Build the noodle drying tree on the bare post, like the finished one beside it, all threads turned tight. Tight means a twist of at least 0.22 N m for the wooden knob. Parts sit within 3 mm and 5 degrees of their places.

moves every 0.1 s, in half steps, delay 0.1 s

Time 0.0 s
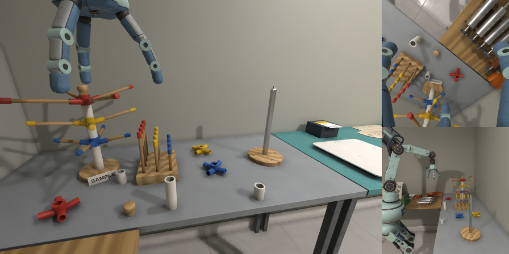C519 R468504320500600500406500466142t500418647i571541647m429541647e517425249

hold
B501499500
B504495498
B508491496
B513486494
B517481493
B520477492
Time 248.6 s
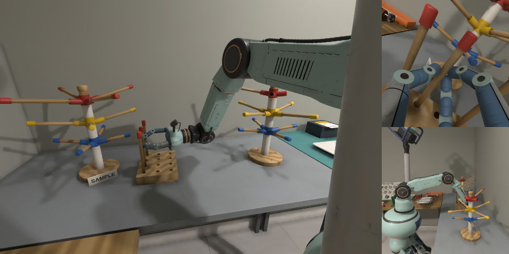C519 R456569400405504468468500595010t500484648i508508647m491507647e540496375

R502460498
R502450496
R508448496500498498500
R530448502501492488500
R556450503503484478500
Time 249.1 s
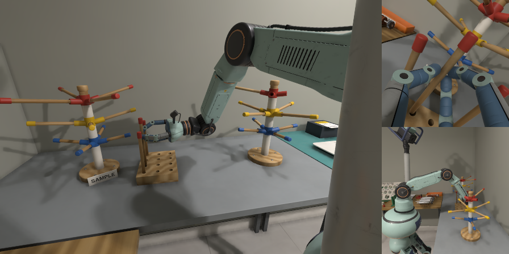C519 R458558399406506467467501595010t500484647i508508647m491507647e543483372

R585452492508474466500
R603454477510466458500
R608454466510462454500
R610456458509462452500
R609458454506462454500
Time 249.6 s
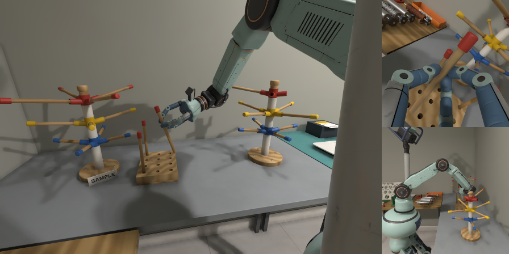C519 R483546393425539446445509583010t500484647i508508647m491507647e554461365

R611456454506462454500
R613454456506464454500
R610454460506468456500
R612454466506468456500
R616454472510466454500
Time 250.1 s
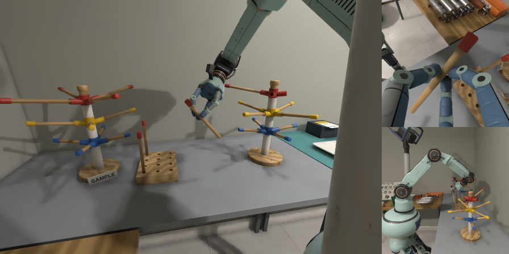C519 R514534381466566433430530565010t500484647i508508647m491507647e560444353

R615454482516462455500
R613454492518458455500
R606456504522454455500
R595458515524452457500
R577464528522456465500
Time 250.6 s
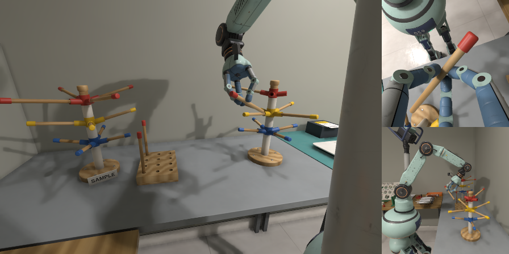C519 R549521380525581446426552544010t500484647i508508647m491507647e563434339

R558476537517464473500
R542496538509478484500
R526510533502490492500
R513510521
hold
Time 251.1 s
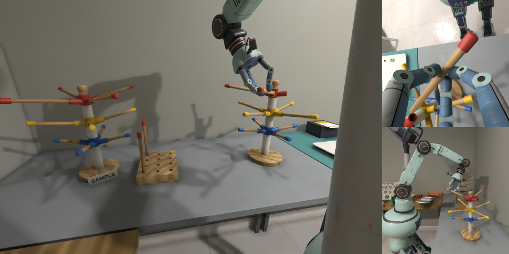C519 R560520388543580459426558535010t500484647i508508647m491507647e562434340

hold
hold
R500502500500498500500
R502502504500494502500
R504500506500490504500
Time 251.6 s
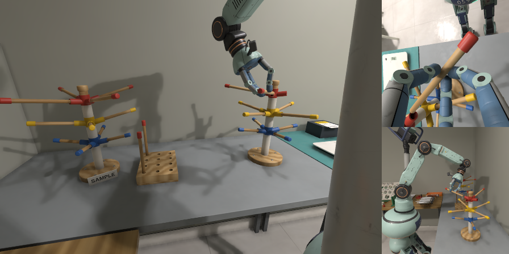C519 R560520389544580459426558534010t500484647i508508647m491507647e562434340

R506500508500492504500
R506502508498496502500
R506502508
R506502508500498500500
R504502506
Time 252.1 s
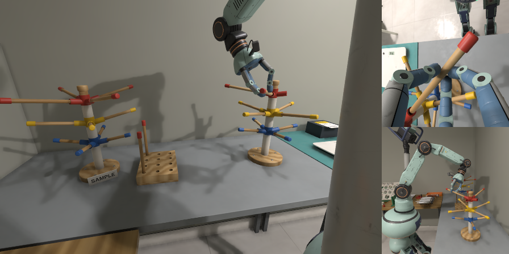C519 R561520391544581461423557529010t500484647i508508647m491507647e563435341

hold
hold
hold
R506500508
R509502515
R511504517
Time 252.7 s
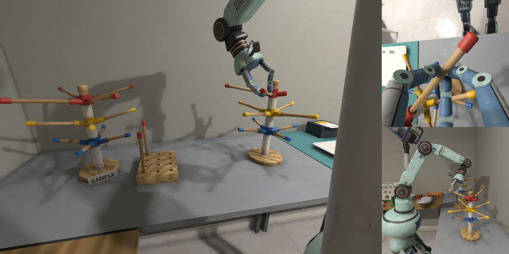C519 R562521393544581461423557529010t500484647i508508647m491507647e563436342

R511504517498502498500
R511502517
R509502517
hold
R502500502
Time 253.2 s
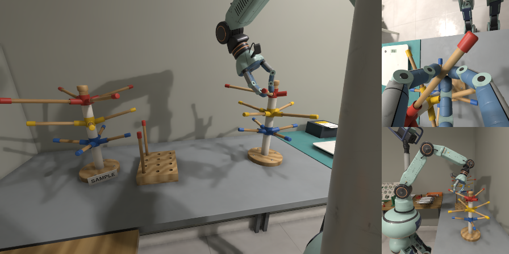C519 R565521397545580460424557529010t500484647i508508647m491507647e563438345

hold
hold
Rt500497500i501496500m500498500
Rt500497499i500495499
Rt500497499i500494499
Rt500497500i499494499
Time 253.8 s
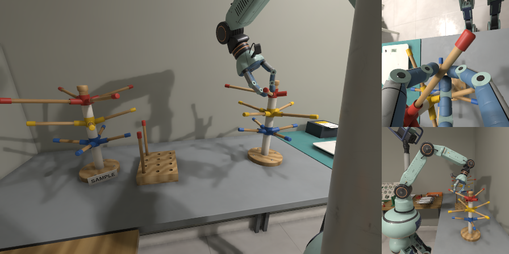C519 R565521397545580460424557529011t500480647i508505647m491506647e563438345

Rt500497500
R500500500t500497500
Rt500497499i500498499
Rt500496500i502500500
Rt500495500i502502500
Ri502503500
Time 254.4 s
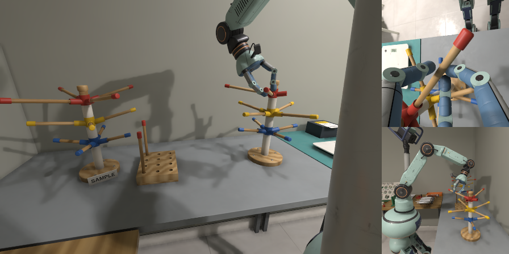C519 R565521397545580460424557530016t500473647i509505647m491505647e563438345

Ri501503500
Ri499501500
R498498502i499499500m500499500
R490488507
R477478513
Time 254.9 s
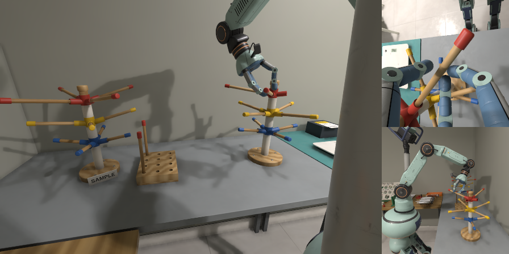C519 R564520398545580460424557530017t500471647i509506647m491505647e562438345

R469472518500502504500i499499500
R459476522501506510500
R439496521503514522500m500499500
R415522517502524534500
R397540513498532544500t500501500
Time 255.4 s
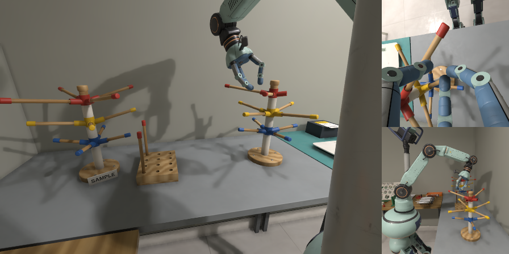C519 R545519403522587457419541541016t500471647i508505647m491504647e560442350

R387552508495534548500
R385558508493536548500
R385560508489536548500
R385562512490536546500
R385564516492534544500
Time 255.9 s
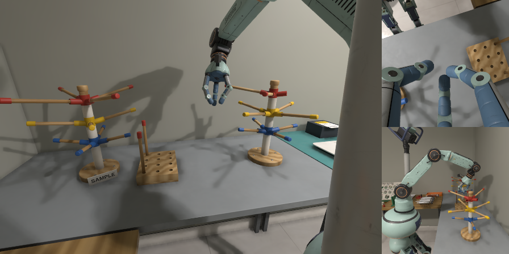C519 R516533405476583450423515562016t500472647i508505647m491504647e558451358

R385566518492534542500
R387568522492534540500
R387568524492536542500
R387568524492538544500
R397568525487540547500
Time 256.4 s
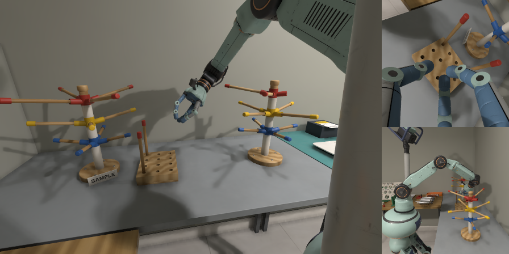C519 R484550411434562459445496583016t500472647i508505647m491503647e552465367

R405570523483542551500
R429562522481544551500
R453556524479546551500
R481548525481548549500
R497542526484546543500
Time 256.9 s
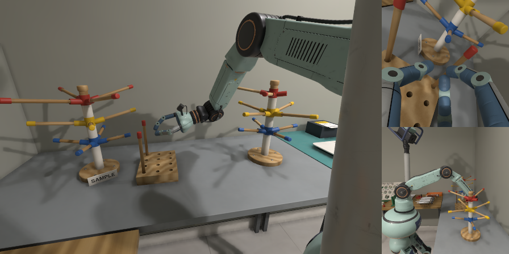C519 R466565418403519485484496599016t500472647i508505647m491503647e548485375

R497530520488534529500
R491518512495520516500
R492508504498510508500
R498504500
hold
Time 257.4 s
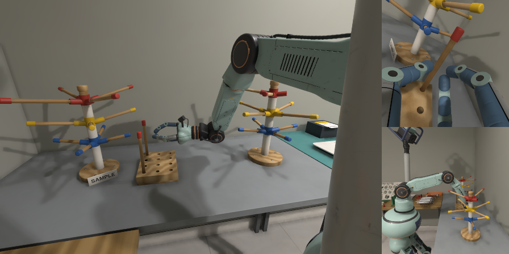C519 R465569421400503502502500600016t500472647i508505647m491503647e546493377

hold
R484502501500500498500
R468502502
R458502504500500498500
R458504504
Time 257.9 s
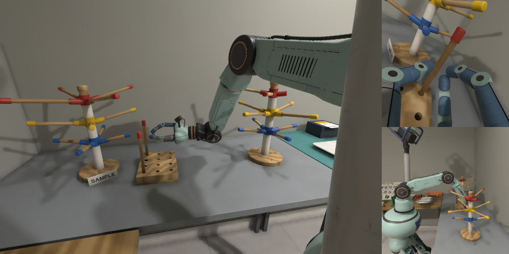C519 R459569422400504502502500600016t500472647i508505647m491503647e543494376

R466504502500502498500
R476502501
hold
R496500500
hold
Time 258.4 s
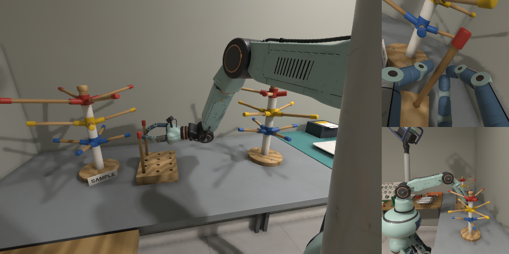C519 R453570422400505503503500600016t500472647i508505647m491503647e540496375

hold
Rt500503501
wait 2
Rt500503501
Rt500503501
Rt500503501
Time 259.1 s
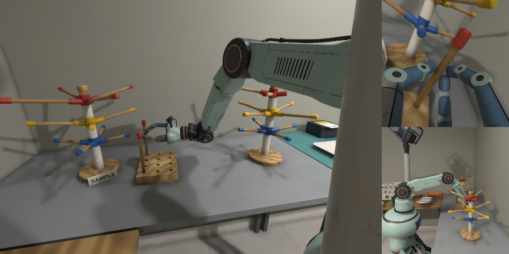C519 R453570422400505503503500600013t500476649i508505647m491503647e540496375

Rt500505500
Rt500506499
Rt500507498
Rt500508498
Rt500509497
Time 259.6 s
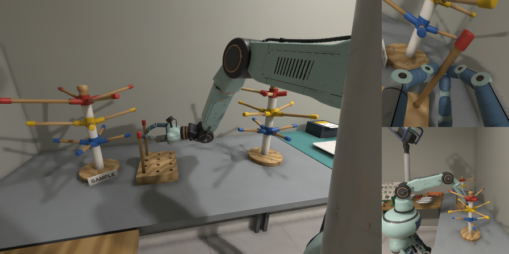C519 R453570422400505503503500600010t500481649i508506647m491505647e540496375

Rt500509496i501498499
R500496500t500510495i502496499
R500478498
R500458498
R502446498498500498500
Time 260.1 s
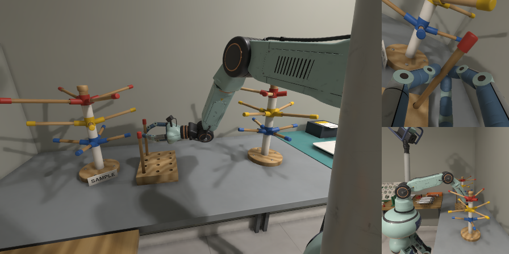C519 R453565422400505503503500600010t500484647i509507647m491507648e540491374

R510442501494500496500
R533438512485502489500
R559432523473506481500
R582424532463510474500
R596418535457510472500
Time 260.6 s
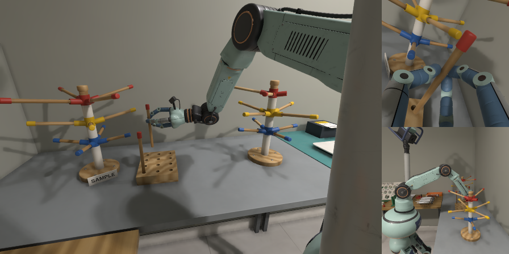C519 R465547426402519505509519598010t500484647i509507647m491508648e550470369

R602416539457512474500
R604416542459514474500
R602420541463514476500
R602420541465516476500
R604424544467520476500
